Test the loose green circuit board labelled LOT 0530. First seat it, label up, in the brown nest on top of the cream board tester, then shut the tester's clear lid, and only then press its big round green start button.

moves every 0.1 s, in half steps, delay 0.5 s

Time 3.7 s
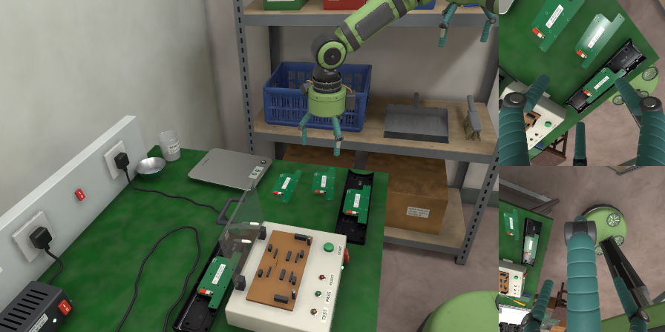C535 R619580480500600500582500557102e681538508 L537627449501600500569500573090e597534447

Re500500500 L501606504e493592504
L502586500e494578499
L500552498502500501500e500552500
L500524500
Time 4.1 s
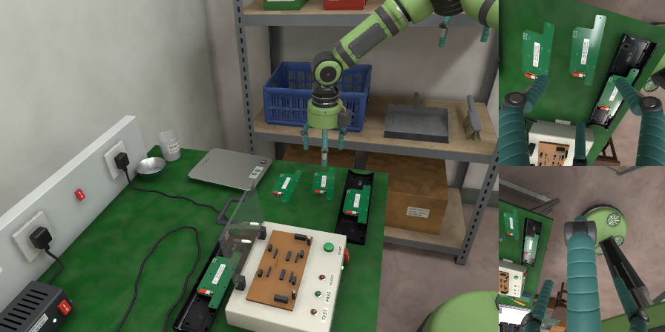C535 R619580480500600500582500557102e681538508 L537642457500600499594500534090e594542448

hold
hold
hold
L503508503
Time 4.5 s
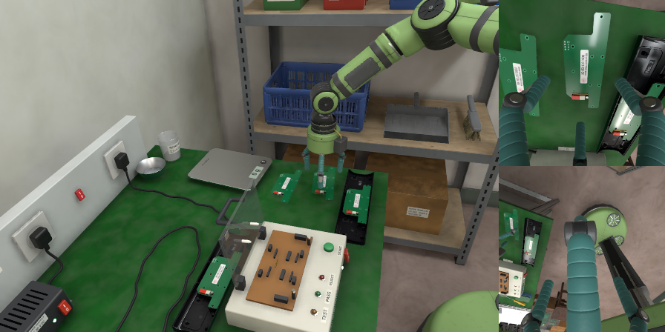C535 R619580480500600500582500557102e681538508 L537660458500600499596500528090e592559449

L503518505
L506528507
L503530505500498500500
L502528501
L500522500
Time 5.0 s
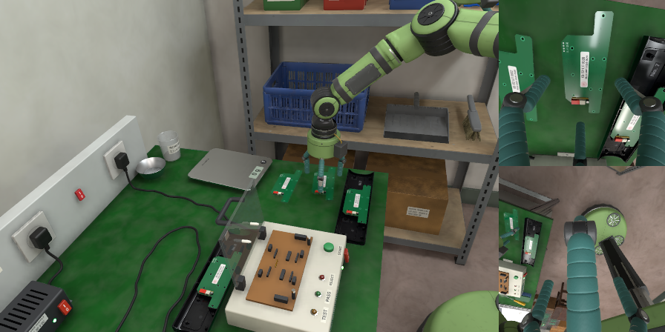C535 R619580480500600500582500557102e681538508 L537661458500600500596500527090e593562449

L500516500
L500512500
hold
hold
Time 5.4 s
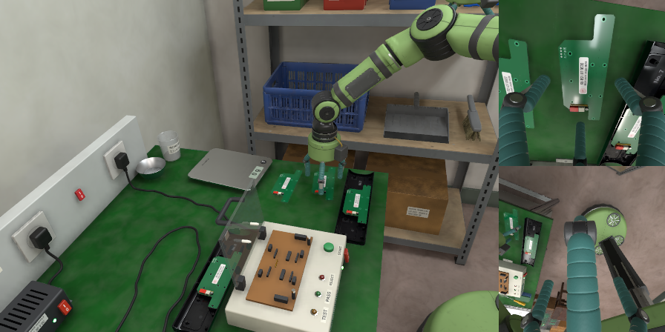C535 R619580480500600500582500557102e681538508 L538665459500600500596500527090e593565449

hold
hold
L500498500500500500490
L500494500500500500490
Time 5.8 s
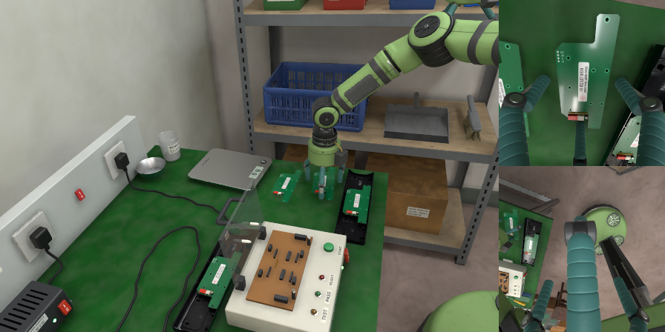C535 R619580480500600500582500557102e681538508 L538668459500600500596500528090e592568448

L500494500500500500490
L500498500500500500477
hold
hold
hold
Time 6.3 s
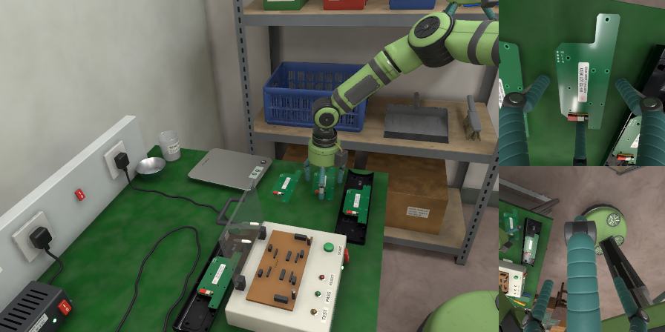C535 R619580480500600500582500557102e681538508 L538668459500600500596500528089e592568448

hold
hold
L498486499
L497466495
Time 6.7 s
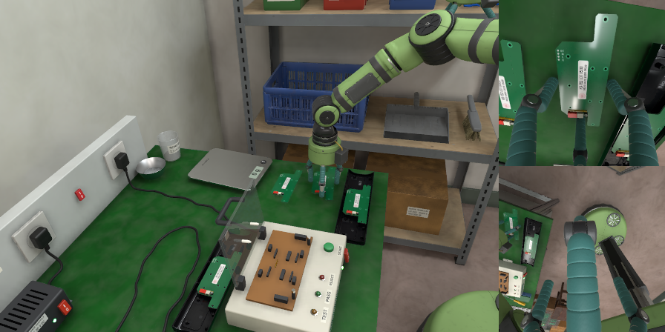C535 R619580480500600500582500557102e681538508 L538667459500600500596500528070e592567448

L488436476
L481418453
L468416425500502500500
L460430407
L455450393500504500500e464464476
L452462388500506500500e461480472
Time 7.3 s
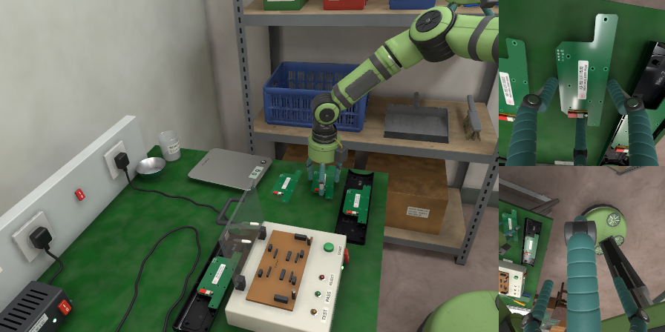C535 R618580480500600500582500557102e681538508 L538664459500600500596500528070e592565449

L451472384499506502500e453486466
L450476382499506502500e443488456
L450482382500506502500
L450486382500506502500
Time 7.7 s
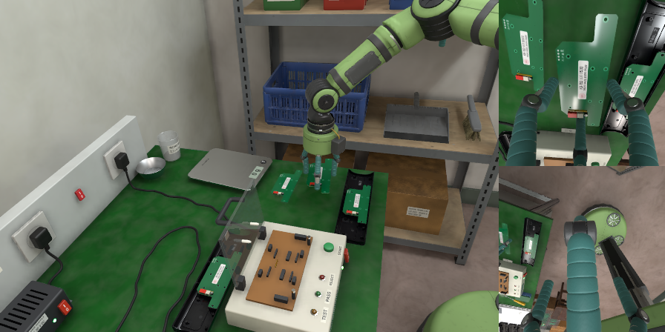C535 R619580480500600500582500557102e681538508 L532650446500600501596500527070e590554448

L450488382500506502500
L450490382
L450490382500504502500
L450494380499504502500
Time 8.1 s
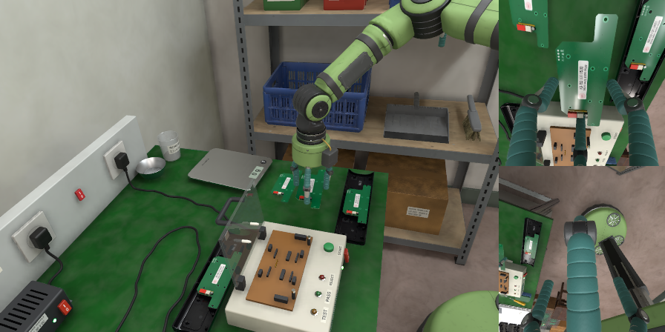C535 R619580480500600500582500557102e681538508 L524645426499600500597501524070e582550442

L450498382
L451506386499502502500
L459516403
L468524423
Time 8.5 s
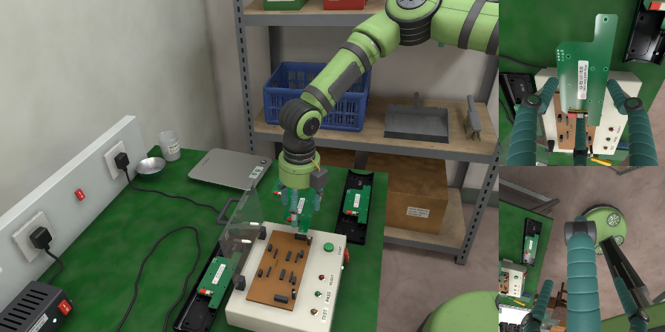C535 R619580480500600500582500557102e681538508 L515643405498600501598502520070e571550431

L481528453
L489526478
L496516493
hold
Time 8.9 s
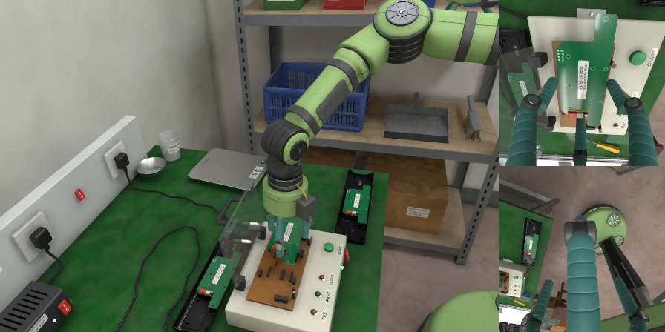C535 R619580480500600500582500557102e681538508 L506643385497600501598502519070e562552417

L500500500
hold
L500500502502500500500
hold
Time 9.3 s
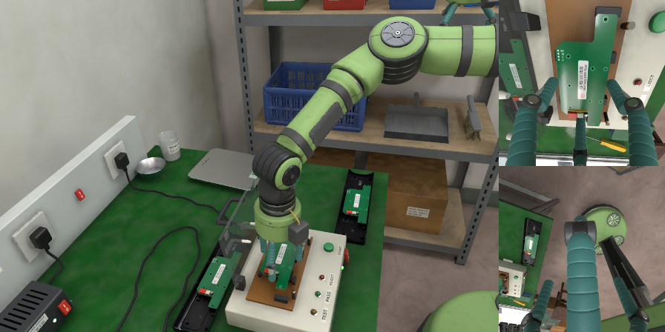C535 R619580480500600500582500557102e681538508 L502648376497600501598503518070e557558408

L500500500
hold
L501506498
L503510497500502500500
L504516499
L502514500
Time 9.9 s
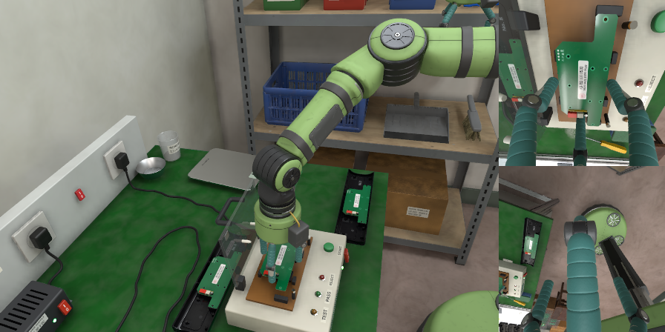C535 R619580480500600500582500557102e681538508 L502648376497600501598503519070e557558407

L500514500
L500512498
L500510500
hold
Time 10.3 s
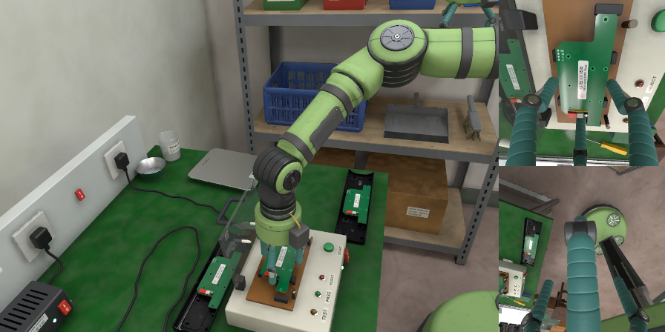C535 R619580480500600500582500557102e681538508 L503649376497600502598503518070e557559407

hold
hold
hold
L500502500500500500511
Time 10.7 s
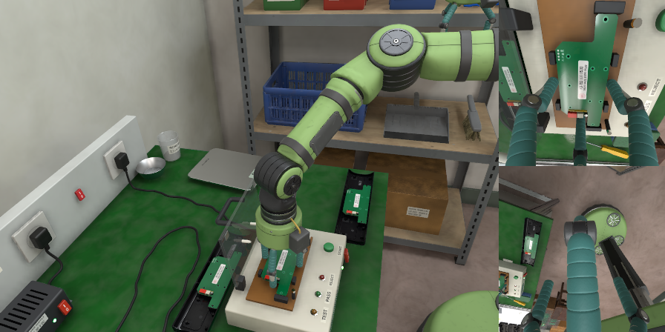C535 R619580480500600500582500557102e681538508 L503652376497600501598503518070e557561407

hold
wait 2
L500494500
L500486500500500498500
L500474500
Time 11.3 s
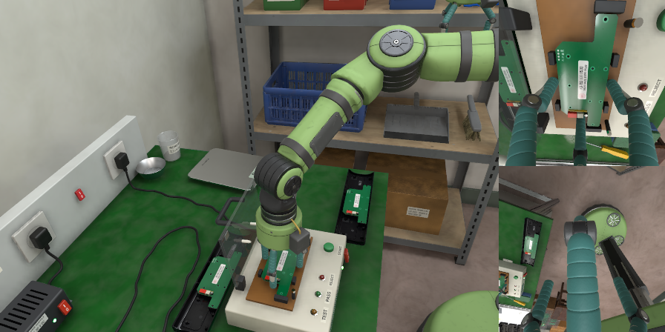C535 R619580480500600500582500557102e681538508 L503652376497600501598503518072e557561406

L500462500497500497500
L500456500497500497500
L500460502
L500470500499500496500
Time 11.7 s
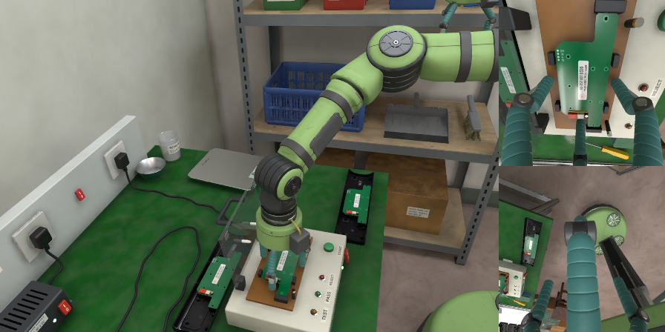C535 R619580480500600500582500557102e681538508 L503652376497600501598503518081e557561407

hold
hold
hold
L500480510501500504460
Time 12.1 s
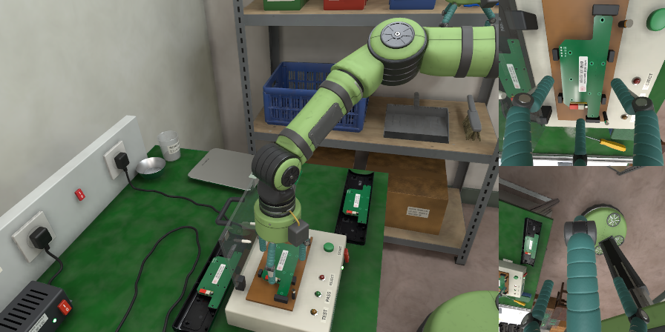C535 R619580480500600500582500557102e681538508 L503646376498600500598501518081e557558408

L501454520502500508460
L500420537506500515460
L501400547506500517460
L497388556507500521471
